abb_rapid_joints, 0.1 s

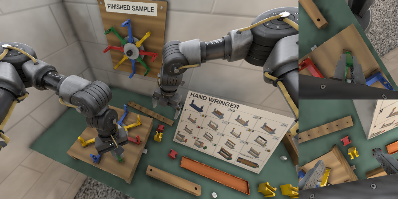R joints 106 10 -111 101 -69 12 36, 496 -79 195, 0 0 -100, -58 -82 0, 110. L joints 96 22 -108 137 -65 1 46, 303 127 144, -22 -10 -97, -40 92 -1, 11. Torso joints 824. Base. Head 0 47. Camera 130 0 669, 68 0 -73, 0 -100 0
T_ROB_R: MoveAbsJ [106.3,9.8,-111.2,101.4,-69.0,12.4,36.2], vmax, fine, tool0;
T_ROB_R: g_MoveTo 110.0;
T_ROB_L: MoveAbsJ [95.6,21.6,-108.1,136.7,-64.7,1.5,46.2], vmax, fine, tool0;
T_ROB_L: g_MoveTo 11.4;
Set_torso [823.7];
Set_base [0.0,0.0,0.0];
Set_head [-0.1,47.1];

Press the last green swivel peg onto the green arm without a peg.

T_ROB_R: MoveAbsJ [106.3,9.8,-111.3,101.3,-69.0,12.5,36.1], vmax, fine, tool0;
T_ROB_L: MoveAbsJ [94.7,21.6,-108.5,136.1,-64.8,0.6,45.5], vmax, fine, tool0;
T_ROB_L: g_MoveTo 0.4;
